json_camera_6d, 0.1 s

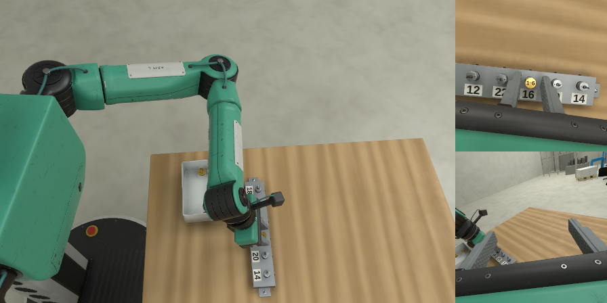R 65 369 618, 67 -60 44, 74 58 -35, 110. L 88 203 972, 44 48 76, -1 85 -53, 30. Camera 981, -3 -53 -85
{"right": {"position": [0.065, 0.369, 0.618], "rotation": [0.046, -0.554, -0.831, 0.738, 0.580, -0.345], "gripper": 0.110}, "left": {"position": [0.088, 0.203, 0.972], "rotation": [0.897, -0.228, -0.379, -0.010, 0.846, -0.533], "gripper": 0.030}}

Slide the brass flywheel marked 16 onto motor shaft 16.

{"right": {"position": [0.065, 0.369, 0.618], "rotation": [0.045, -0.555, -0.831, 0.738, 0.579, -0.347], "gripper": 0.110}, "left": {"position": [0.087, 0.202, 0.972], "rotation": [0.897, -0.228, -0.379, -0.010, 0.846, -0.533], "gripper": 0.030}}
